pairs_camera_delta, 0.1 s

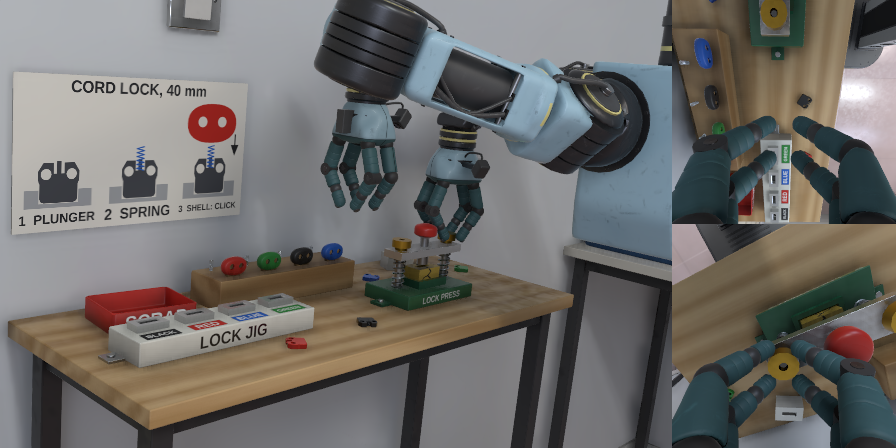R 179 10 1355, -9 98 19, -92 -1 -39, 13, tips 18 -16 131, 19 14 131, -19 15 131, -19 -16 131. L 30 -35 1167, -9 98 19, 71 20 -68, 14, tips 19 15 131, 19 -15 131, -19 -15 131, -19 15 131. Base. Camera 360, 9 -98 -19

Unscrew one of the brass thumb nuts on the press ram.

R: position x=+0 y=+0 z=-1 rotation rx=-0.6 ry=+7.1 rz=+1.3 grip=+1 thumb thumb_x=+0 thumb_y=+1 thumb_z=+0 index index_x=+0 index_y=+2 index_z=+1 middle middle_x=+0 middle_y=-1 middle_z=+0 ring ring_x=+0 ring_y=+0 ring_z=+0 | L: position x=+0 y=+0 z=+0 grip=+1 thumb thumb_x=+0 thumb_y=+0 thumb_z=-1 index index_x=+0 index_y=+0 index_z=+0 middle middle_x=+0 middle_y=+0 middle_z=+0 ring ring_x=+0 ring_y=+0 ring_z=+0 | base forward=+0 left=+0 turn_left=+0.0
